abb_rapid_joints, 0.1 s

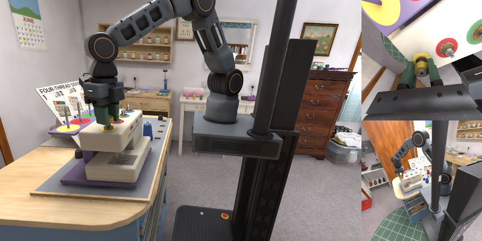R joints -41 30 95 -1 56 58, 429 287 235, 0 0 -100, -29 -96 0, 29. Torso joints 579. Base. Camera 179 744 406, 8 -94 -33, -99 -10 5
MoveAbsJ [-40.5,29.9,94.9,-1.3,56.1,58.3], vmax, fine, tool0;
g_MoveTo 28.5;
Set_torso [578.6];
Set_base [0.0,0.0,0.0];

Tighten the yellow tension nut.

MoveAbsJ [-40.5,30.0,94.7,-1.2,56.2,87.0], vmax, fine, tool0;
g_MoveTo 15.9;
